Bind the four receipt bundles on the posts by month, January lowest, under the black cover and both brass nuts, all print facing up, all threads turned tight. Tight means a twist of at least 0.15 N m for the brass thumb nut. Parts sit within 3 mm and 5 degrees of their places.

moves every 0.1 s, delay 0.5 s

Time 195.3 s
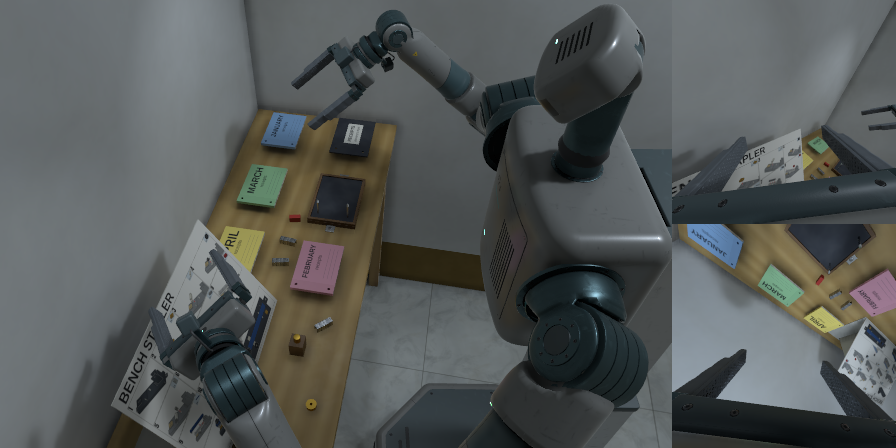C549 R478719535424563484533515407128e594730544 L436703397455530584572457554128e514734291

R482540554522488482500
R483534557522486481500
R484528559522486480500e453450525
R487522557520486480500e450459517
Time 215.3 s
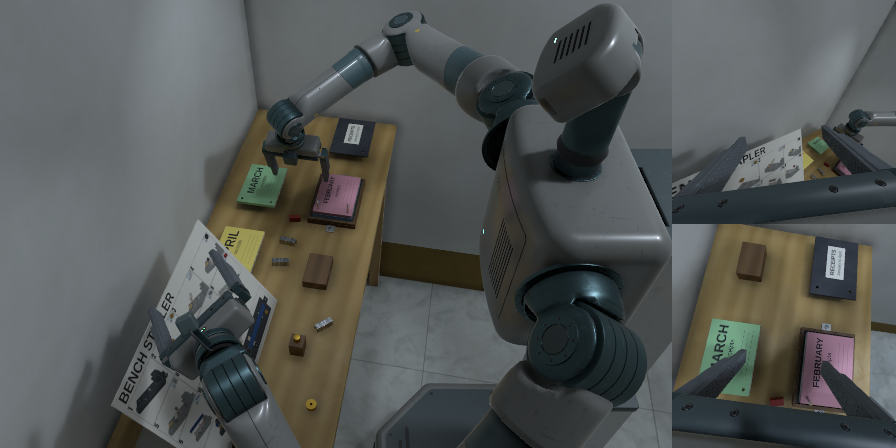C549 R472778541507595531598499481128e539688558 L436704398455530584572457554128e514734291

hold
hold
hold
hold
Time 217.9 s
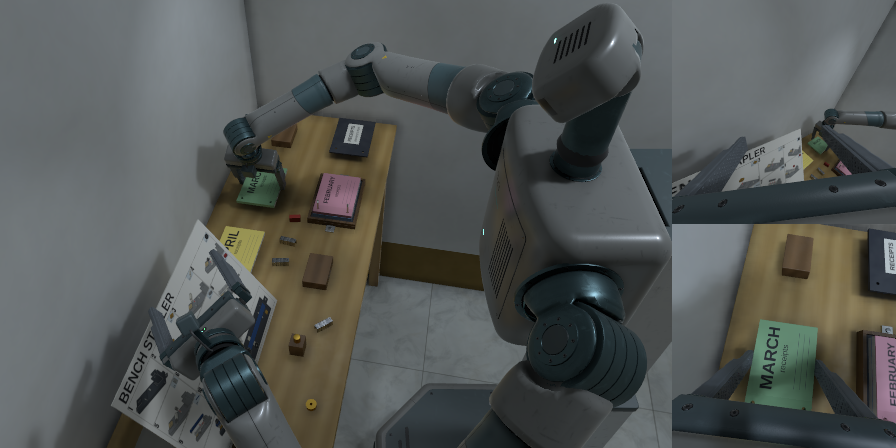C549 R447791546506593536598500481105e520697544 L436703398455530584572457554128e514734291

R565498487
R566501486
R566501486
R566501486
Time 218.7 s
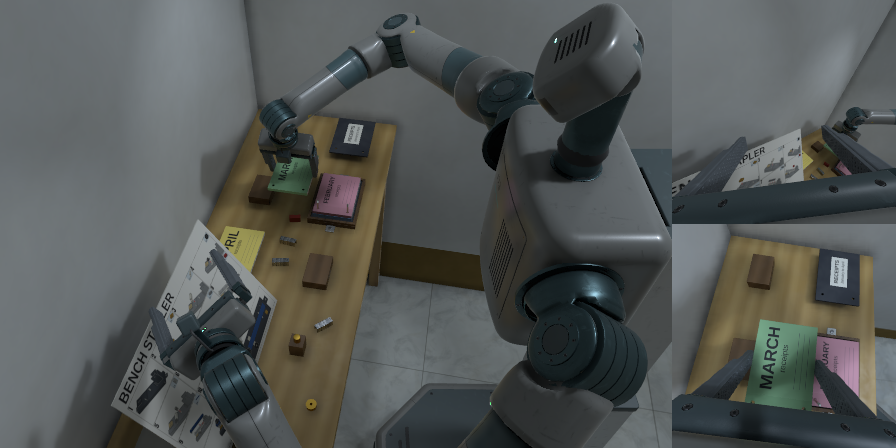C549 R473775541505593536598502482105e539687558 L436703398455529584572457554128e514734291

R510503497
hold
hold
hold
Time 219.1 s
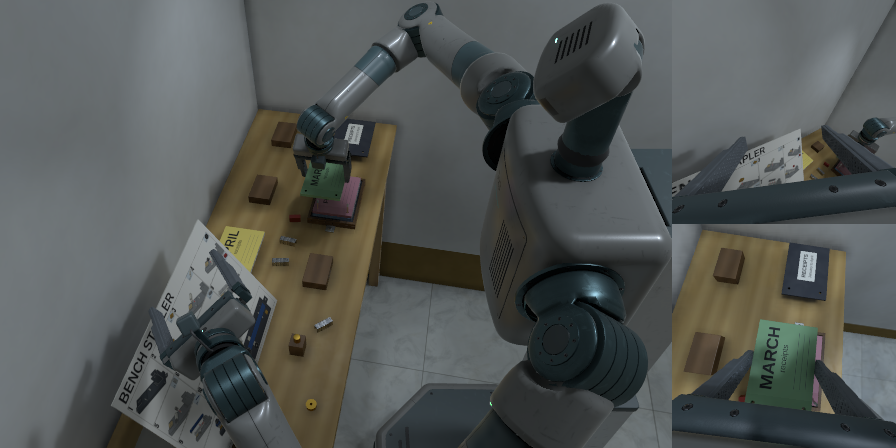C549 R494776537505593536598501482105e552683563 L436703397455529584572457554128e514734291

R501501499
R501504499
R501507499
R501507499
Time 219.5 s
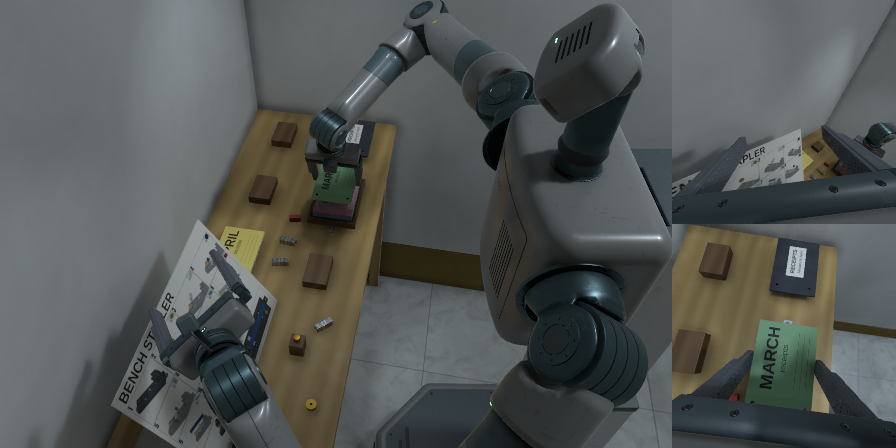C549 R499778536506593536598501481105e554683564 L436703398455530584572457554128e514734291

R501508499
R501509499
R501513499
R501515499e493505497
R501517499
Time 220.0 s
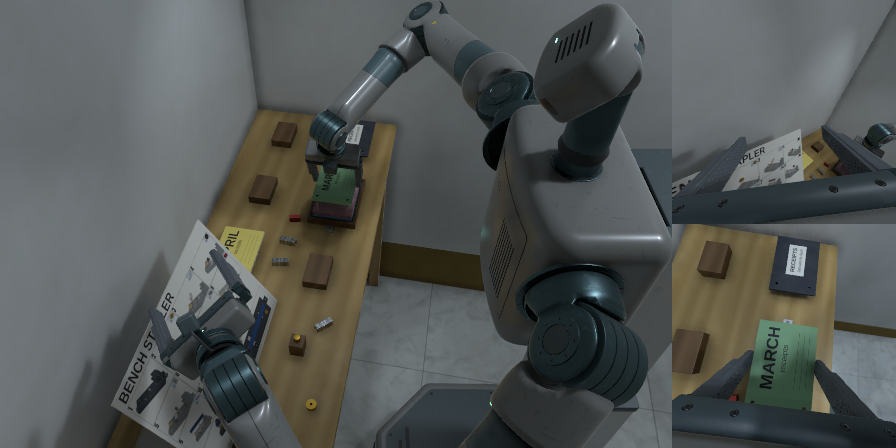C549 R499779536506593536598500481105e554683563 L436703398455530584572457554128e514734291

R501515499
R502510499
hold
R501500499
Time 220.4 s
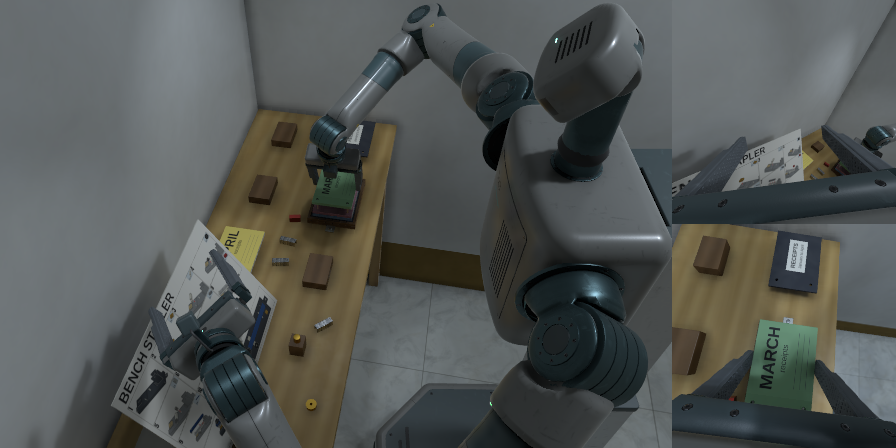C549 R499783536506593536598500481105e553685563 L436703397455530584572457554128e514734291

hold
hold
R500499499500500500512
hold
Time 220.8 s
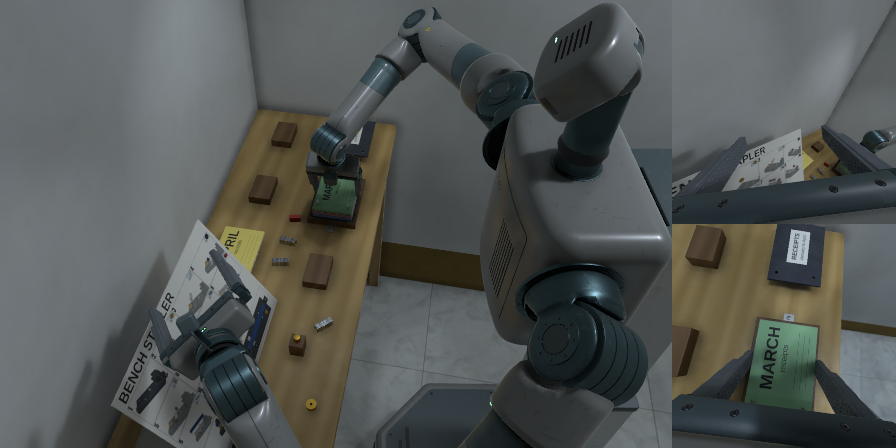C549 R499789536507593536598500481105e551687562 L436703398455530584572457554128e514734291

hold
hold
R501492499500500501512
R501481499
R496470495498500501500
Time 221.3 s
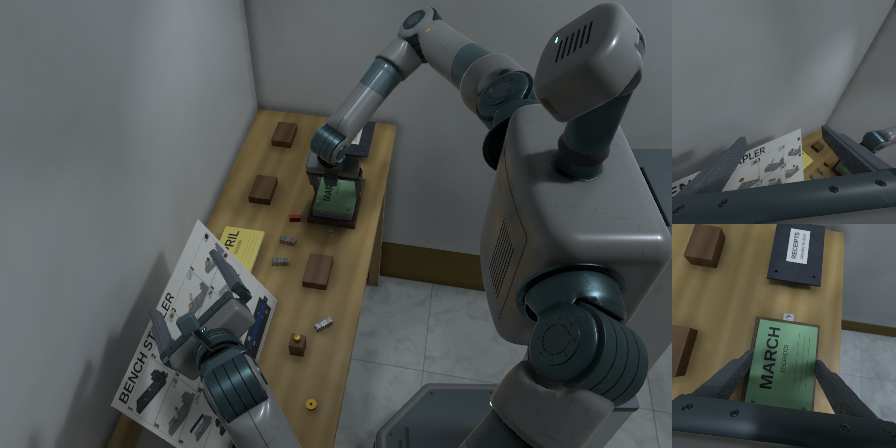C549 R499789536507593536598500481106e551687562 L436703397455530584572457554128e514734291

R486463487495500501500
R473469477491500501500
R460481466487500502500
R452495460485500503500
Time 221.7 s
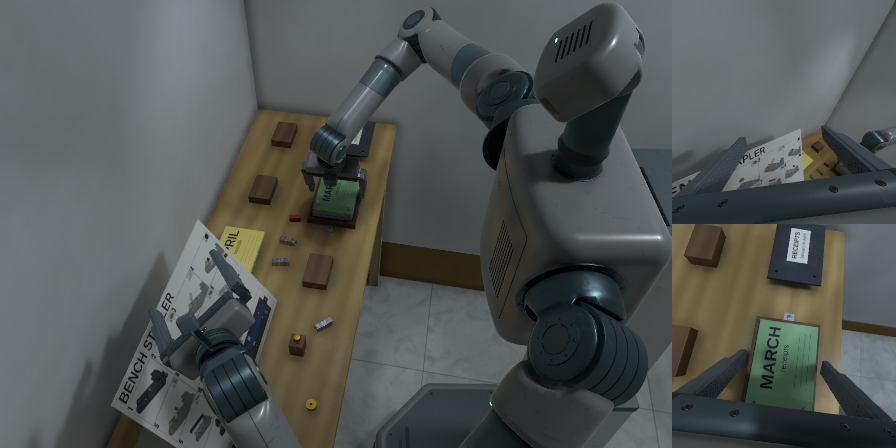C549 R499789536507593536598500481128e551687562 L436703398455530584572457554128e514734291

R448502457483500503500
R447503456483500504500
R447502455483500504500
R448502455483500504500e467513483
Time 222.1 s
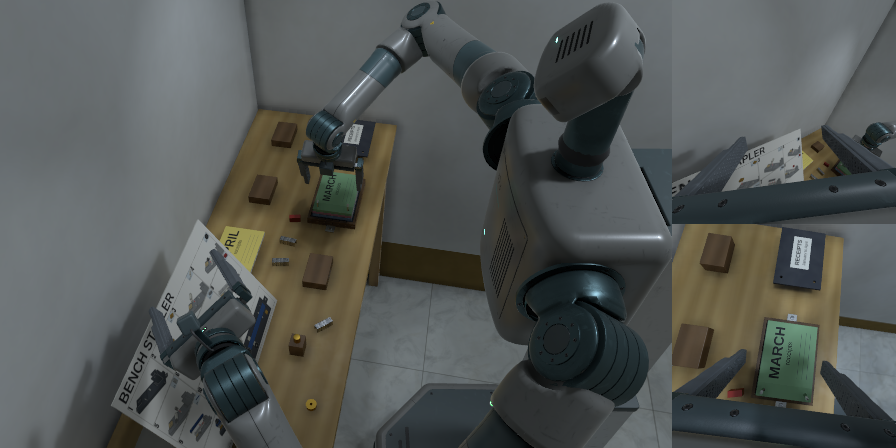C549 R495778533505595531598501481128e552683563 L436703398455529584572457554128e514734291

R448502455482500504500
R448502456482500504500
R447501456482500505500
R448501456483500505500
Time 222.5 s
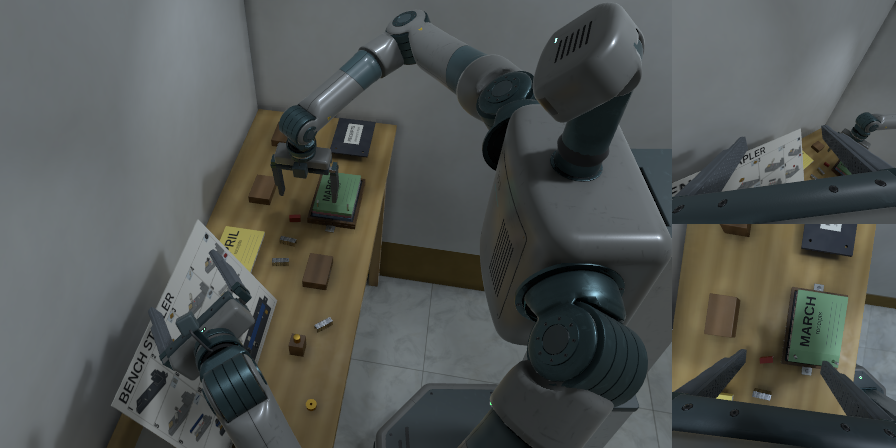C549 R476778517502599510598500481128e540688557 L436703398455530584572457554128e514734291

R449501456483500504500
R454501461485500504500
R462501468488500503500
R475500478492500503500
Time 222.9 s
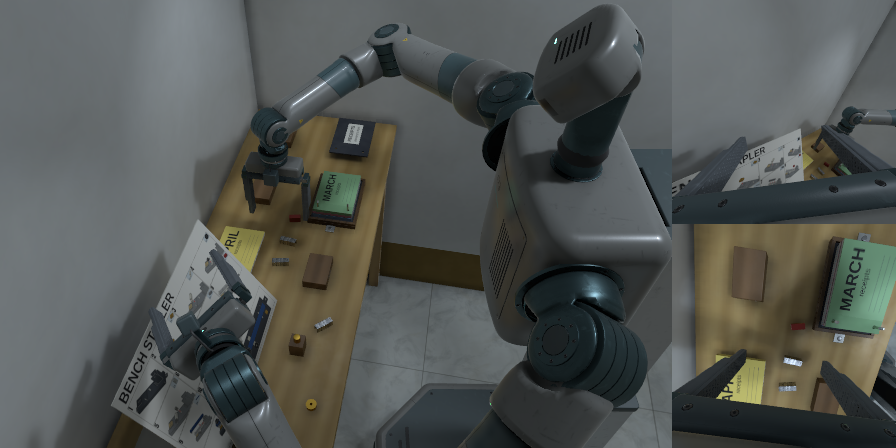C549 R460779504499600492598499481128e531692553 L436703397455530584572457554128e514734291

R487499488
R496498495
hold
hold
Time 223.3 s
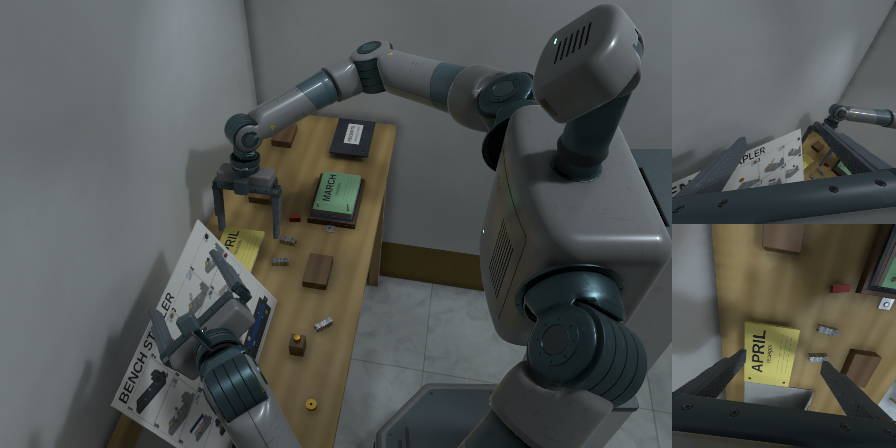C549 R443780489495596473598499481128e521698544 L436703397455530584572457554128e514734291

hold
hold
hold
R501499500
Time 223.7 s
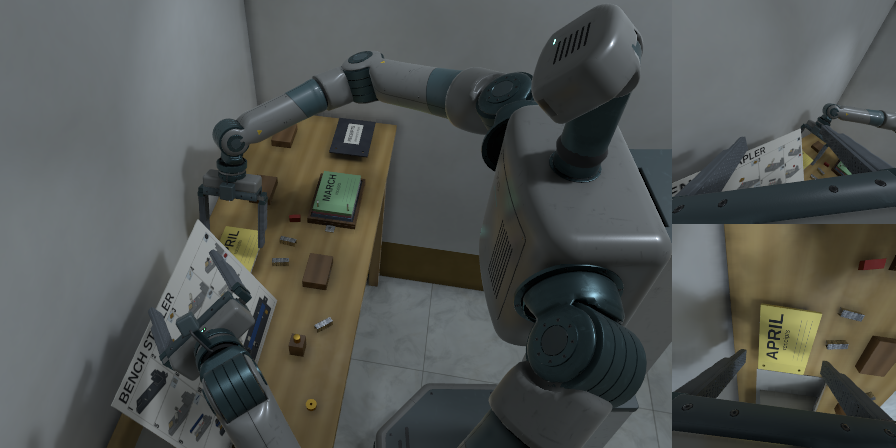C549 R436780484493594466598500481128e517700541 L436703397455529584572457554128e514734291

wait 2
R501509499500500500494
R501518499
R501523499
R500521499
R501519499
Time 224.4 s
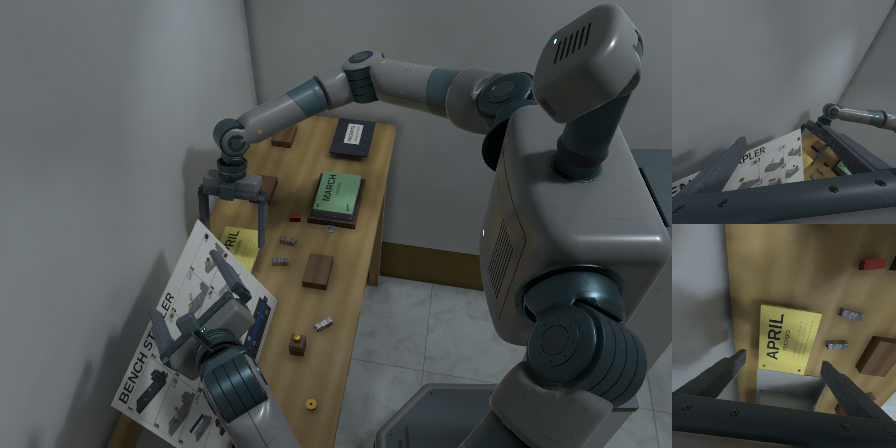C549 R436780484493594466598500481128e517700541 L436703397455529584572457554128e514734291

R501516499
R501510500
hold
hold
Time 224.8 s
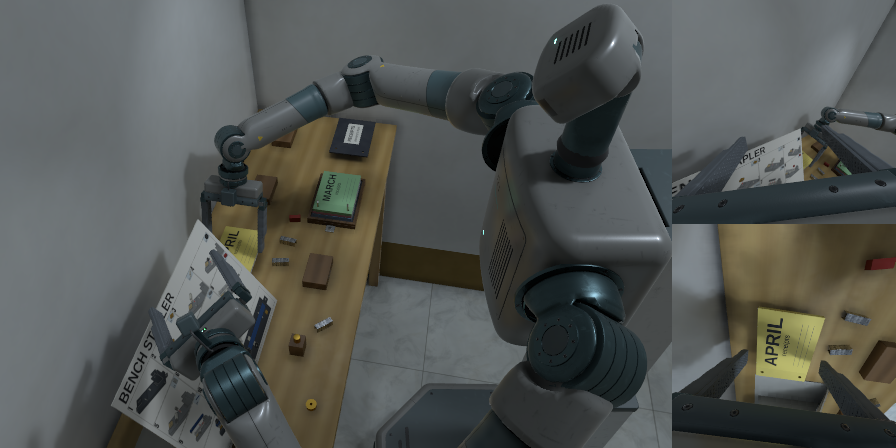C549 R436786484493594466598500481122e517702539 L436703397455530584572457554128e514734291

R501499499500500500478
hold
R501499499
hold
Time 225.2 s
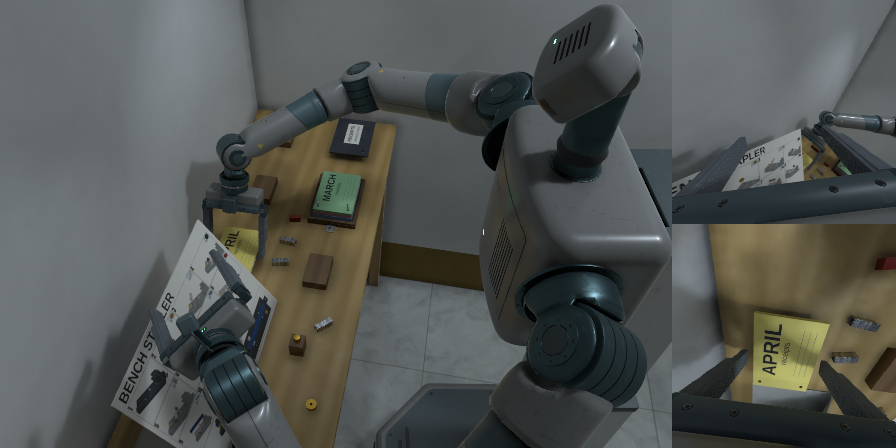C549 R436791484493594466598500481122e517705538 L436703397455529584572457554128e514734291

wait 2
R501486499
R502472500
R508456506
R519451513
R534462524
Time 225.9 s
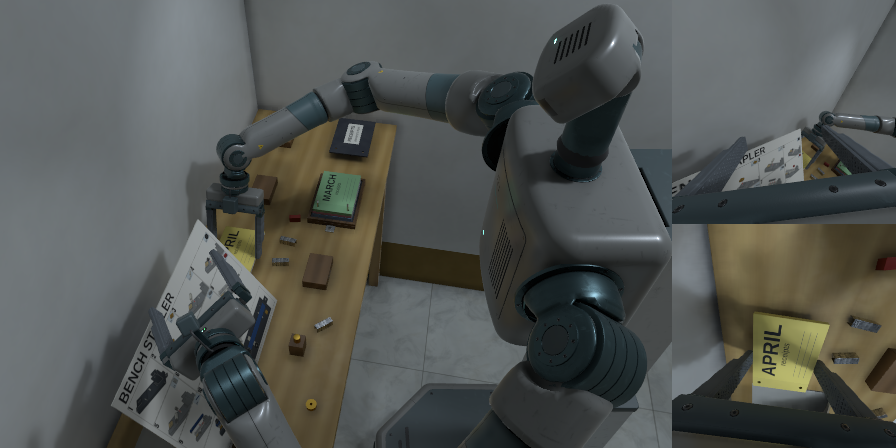C549 R436791484493594466598500481105e517705538 L436703397455529584572457554128e514734291

R545479533
R553493540
R555498542
R555499542
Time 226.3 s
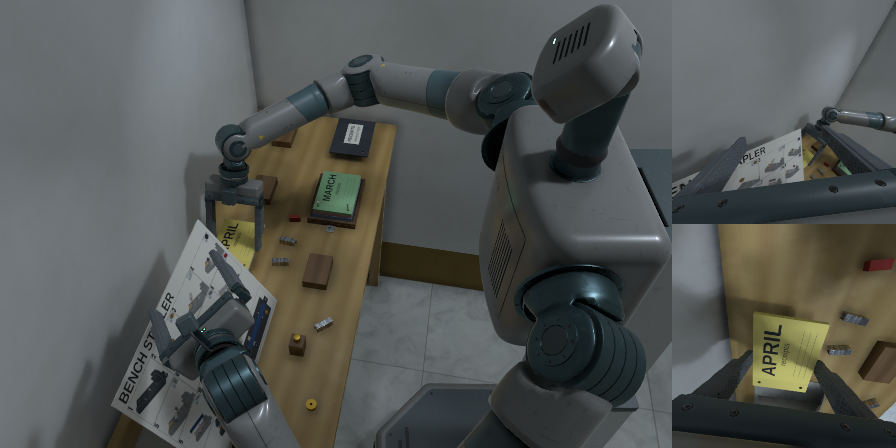C549 R437782485493594466598500481105e518702540 L436703397455529584572457554128e514734291

R555500541
R556500541
R556500541
R556499541
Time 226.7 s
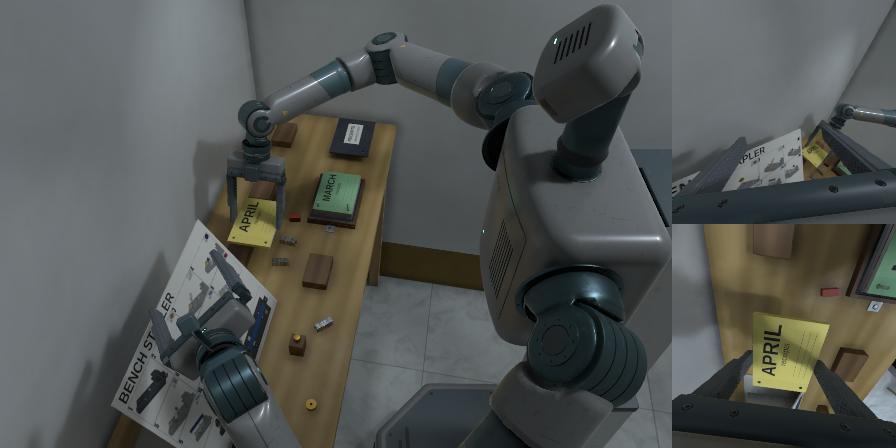C549 R451775496493594466598501481105e531695551 L436703397455529584572457554128e514734291

R555499541
R555499541
R553500539
R544503533
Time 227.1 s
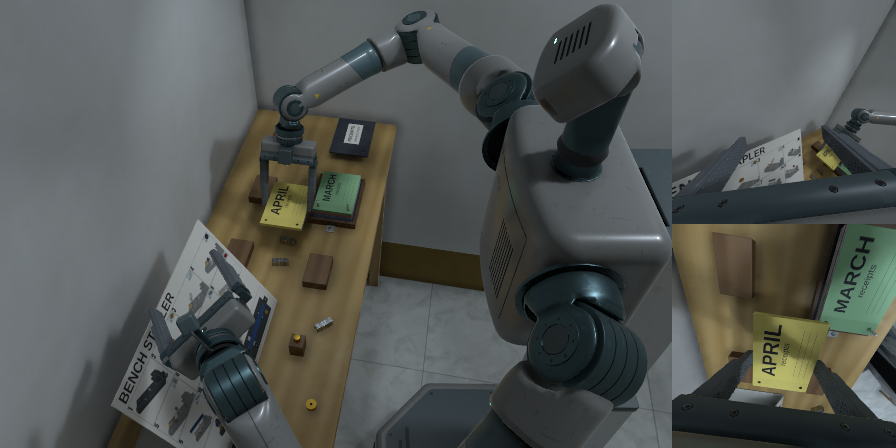C549 R470776511493594466598501481105e549687561 L436703398455529584572457554128e514734291

R533505524
R519505513
hold
hold
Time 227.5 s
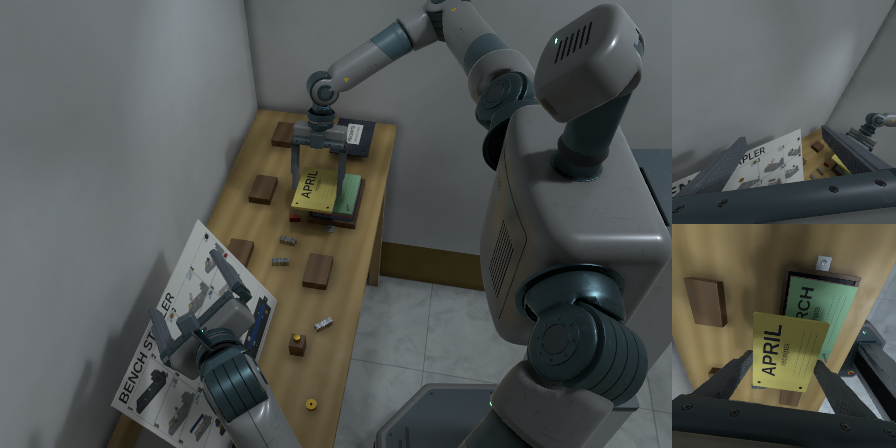C549 R488776525493594466598501481105e565676567 L436703398455529584572457554128e514734291

hold
hold
hold
hold
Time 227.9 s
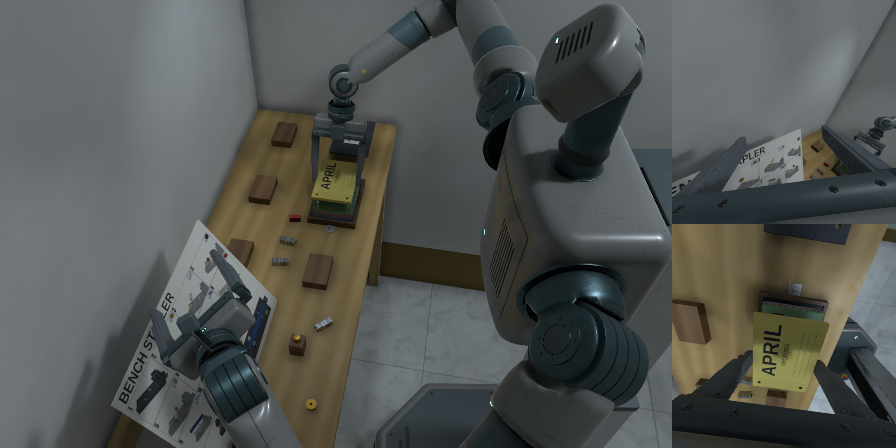C549 R498778533493594465598500481105e574668568 L436703397455530584572457554128e514734291

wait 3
R500501498
R500504498
R500507499
R501508499
R501510500
R501511499
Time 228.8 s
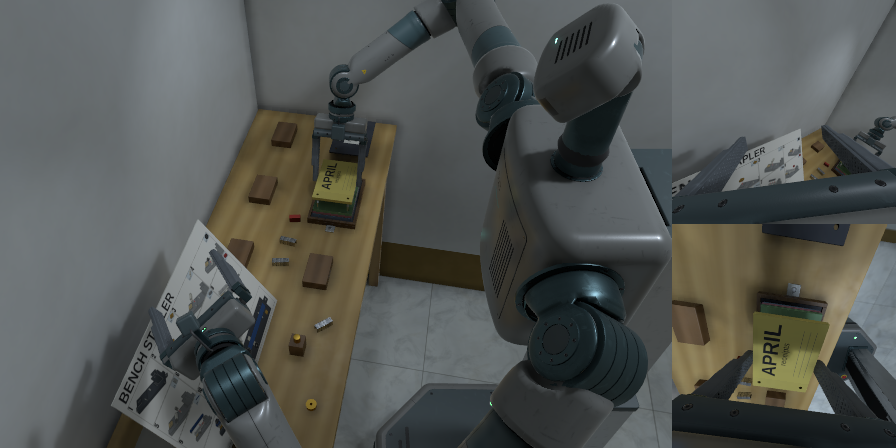C549 R499778533493594466598500481105e574668568 L436703398455530584572457554128e514734291

R501514499
R501515499
R501511499
R501505500
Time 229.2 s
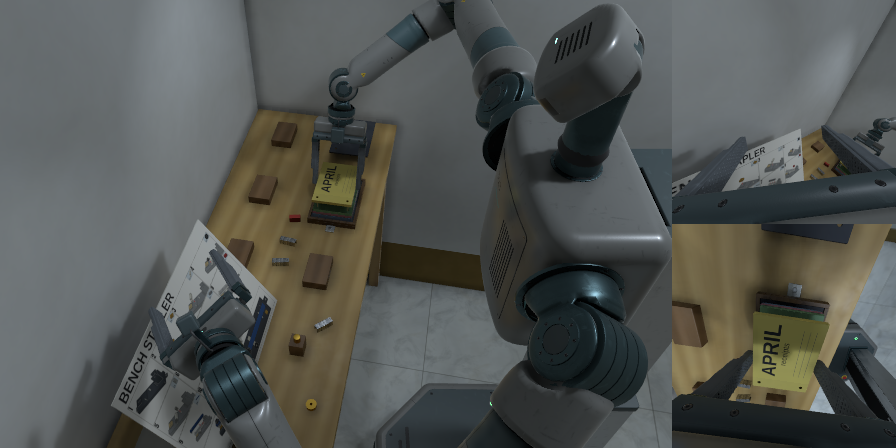C549 R498781533493594465598500481105e573669568 L436703398455530584572457554128e514734291

hold
hold
hold
R501499499499500500512 L500499487499497500500
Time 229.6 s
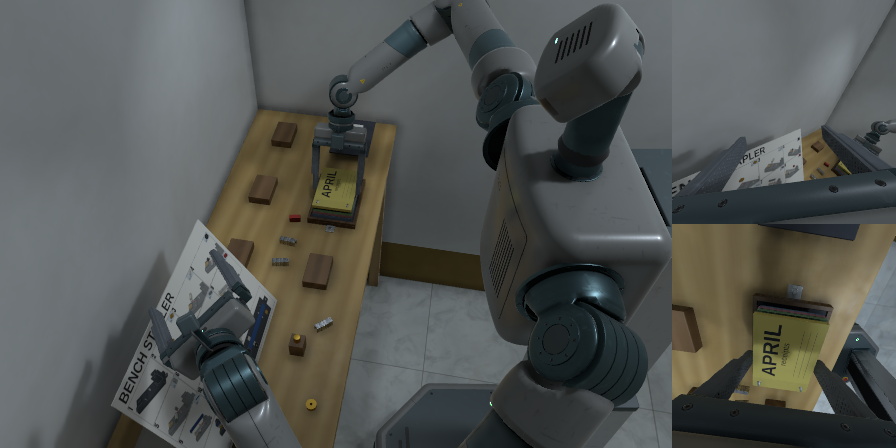C549 R498786533493594465598500481105e571672568 L436703398455530584572457554128e514734291

R501497499499500500524 L499500475499494499500
R501486499500500500500 L499500461498491499500
R502474502502500500500 L499500454498490498500
R505470519507500499500 L498499449498488499500
R509475538513500498500 L498499448499488499500
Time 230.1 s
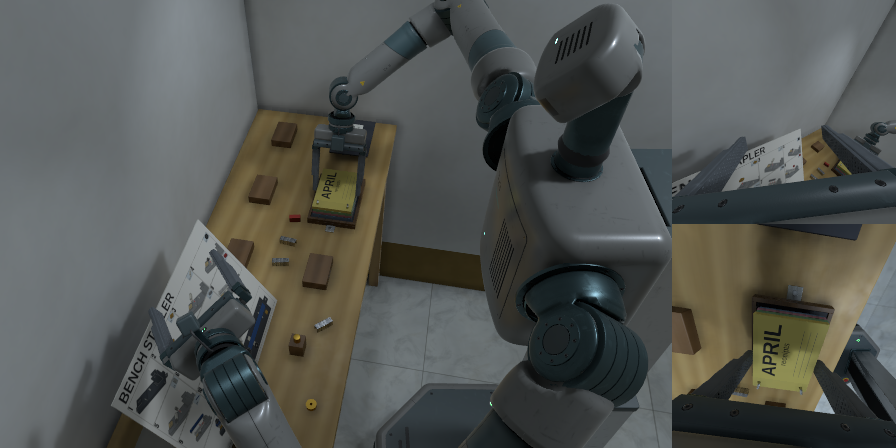C549 R498787533493594466598500481105e571673568 L436703397455529584572457554128e514734291

R513487557518500496500 L498500449499488499500
R514497566521500496500 L497500449499488500500
R515503571522501495500 L497500449499488500500
R515505571523500495500 L497499449500487501500
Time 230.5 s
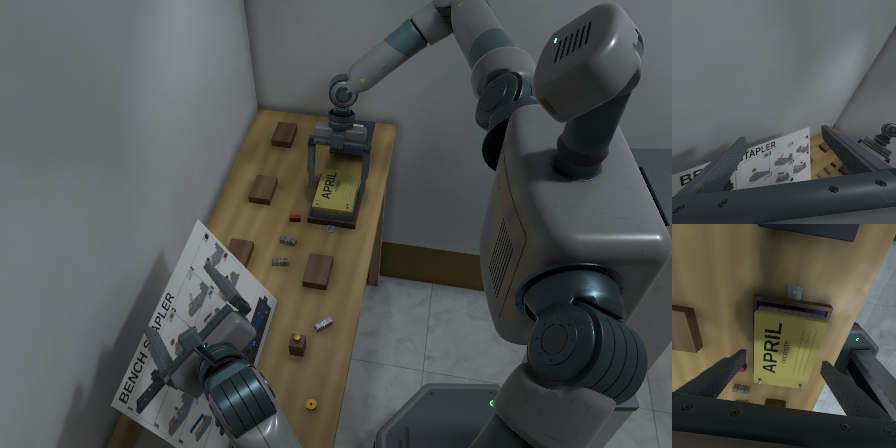C549 R498783533493594465598500481128e572671568 L436704387448532579567457561128e519733285

R516505571524500495500 L497499449501488501500
R516504570524500495500 L498499449501488501500
R516503570524500496500 L498499448501488501500
R515503568523500496500 L498499449501488502500
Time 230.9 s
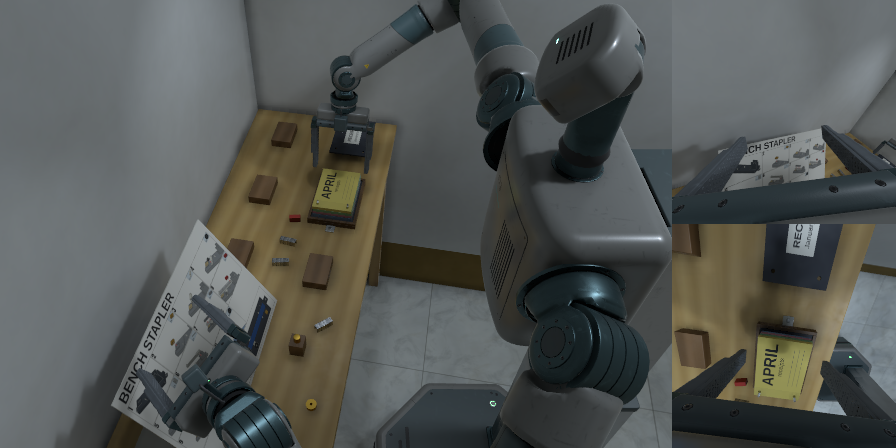C549 R502778549496598482598500481128e576665568 L435704370438533571557457570128e527732276

R513502558520500496500 L498498455502489502500
R510502545515500497500 L498499462501491502500e522499490
R506500526510500498500 L499499476501494501500e513498494
R503500512
